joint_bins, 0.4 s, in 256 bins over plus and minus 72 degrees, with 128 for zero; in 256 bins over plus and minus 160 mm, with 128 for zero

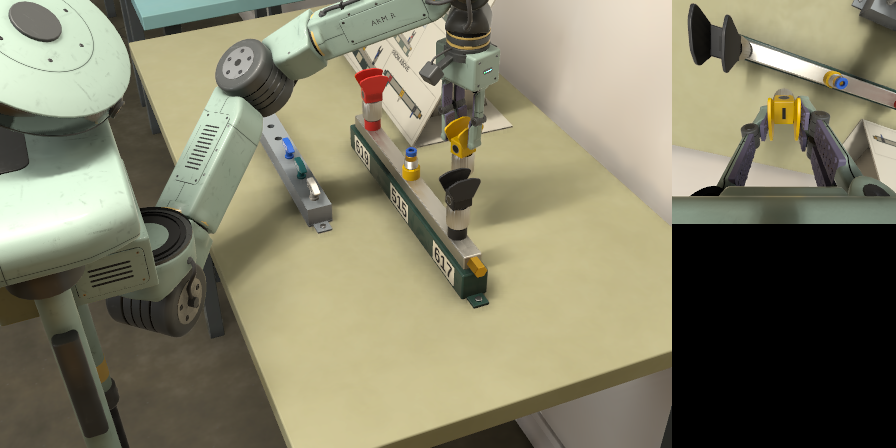R joints -48 121 72 71 -117 -114 -51, 738 45 195, 1 0 -100, -28 96 0, 32. Torso joints 615. Base. Camera 170 -997 921, 25 75 -61, 94 -35 -5

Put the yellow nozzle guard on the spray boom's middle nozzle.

115 127 121 139 125 127 195 57 129 128 128 128
